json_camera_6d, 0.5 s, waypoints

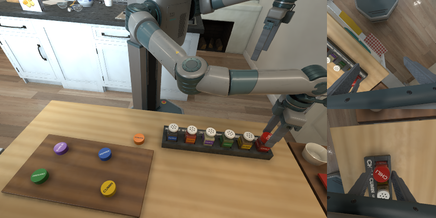R 406 109 634, -5 73 68, -31 64 -70, 57. L 409 -240 691, -5 73 68, 65 -49 57, 128. Base. Camera 593, 5 -73 -68
{"right": {"position": [0.406, 0.109, 0.634], "rotation": [0.948, 0.252, -0.195, -0.314, 0.637, -0.704], "gripper": 0.057}, "left": {"position": [0.409, -0.240, 0.691], "rotation": [-0.755, -0.477, 0.450, 0.654, -0.492, 0.575], "gripper": 0.128}, "base": [0.000, 0.000, 0.000]}

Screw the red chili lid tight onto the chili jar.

{"right": {"position": [0.407, 0.109, 0.634], "rotation": [0.736, -0.432, 0.521, 0.674, 0.530, -0.514], "gripper": 0.057}, "left": {"position": [0.409, -0.240, 0.691], "rotation": [-0.755, -0.477, 0.450, 0.654, -0.492, 0.575], "gripper": 0.128}, "base": [0.000, 0.000, 0.000]}
